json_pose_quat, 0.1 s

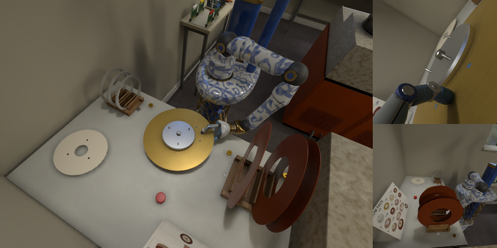R 417 62 77, 62 -79 3, 1 -3 -100, 64, tips 0 17 126, 40 33 147, -39 33 146. Base. Camera 887 160 810, -53 -20 -82, -46 88 8
{"arm": {"position": [0.417, 0.062, 0.077], "rotation": [0.232, -0.230, 0.658, -0.678], "gripper": 0.064, "thumb": [0.000, 0.017, 0.126], "index": [0.040, 0.033, 0.147], "middle": [-0.039, 0.033, 0.146]}, "base": [0.000, 0.000, 0.000]}

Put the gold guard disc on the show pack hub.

{"arm": {"position": [0.417, 0.063, 0.071], "rotation": [0.230, -0.232, 0.667, -0.670], "gripper": 0.061, "thumb": [0.000, 0.027, 0.112], "index": [0.039, 0.021, 0.147], "middle": [-0.039, 0.022, 0.147]}, "base": [0.000, 0.000, -0.001]}
